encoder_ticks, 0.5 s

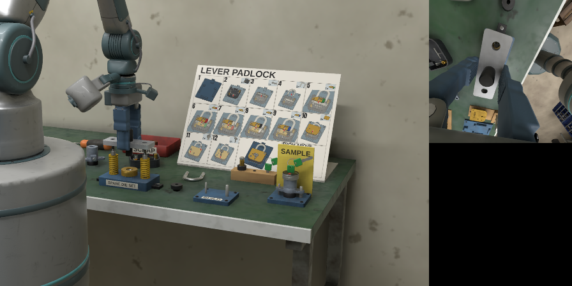R joints -11 35 121 0 24 -90, 479 84 108, 0 0 -100, -98 -19 0, 41. Torso joints 248. Base. Camera -743 -943 518, 82 51 -25, 53 -85 1
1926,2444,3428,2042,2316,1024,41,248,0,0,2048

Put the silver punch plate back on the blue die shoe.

1926,2465,3429,2041,2291,1026,32,248,0,0,2048
